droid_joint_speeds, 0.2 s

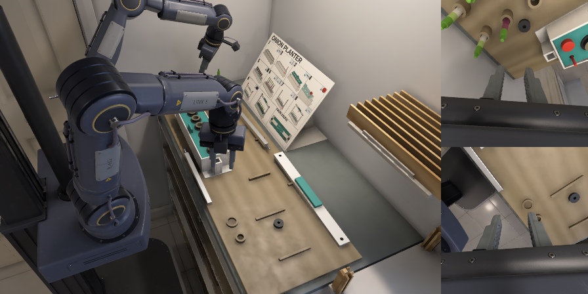R joints -16 11 -1 111 -21 65 -34, 382 -179 213, 0 0 -100, 86 -51 0, 38. L joints 10 40 10 67 -39 90 -33, 520 350 189, -24 21 -95, -63 -77 -1, 29. Torso joints 583. Base. Camera 144 -745 854, 28 67 -69, 93 -38 0

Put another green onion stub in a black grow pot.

[0.00, 0.00, 0.00, 0.00, 0.00, 0.00, 0.00, 0.65, 0.18, 0.34, -0.13, -0.71, -0.23, 0.23, -0.76, 0.74, 0.000, 0.000, 0.000, 0.00]
